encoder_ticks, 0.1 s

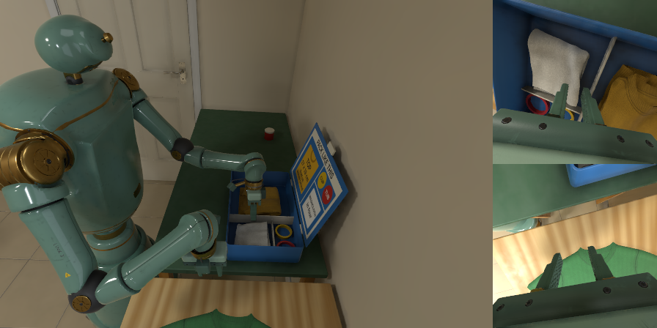R joints 25 25 -13 112 150 155 49, 439 -262 906, 9 9 -99, 100 -1 9, 45. L joints 48 -14 -11 54 156 110 -14, 567 21 840, 5 -26 -96, -5 96 -26, 24. Torso joints 358. Base. Camera 512 -675 1597, 2 80 -59, 100 2 5
2336,2335,1905,3322,3751,3816,2609,45,2590,1892,1918,2667,3819,3297,1892,24,358,0,0,2048

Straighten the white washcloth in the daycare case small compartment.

2336,2335,1905,3322,3751,3816,2609,45,2597,1891,1916,2677,3822,3300,1876,24,358,0,0,2048
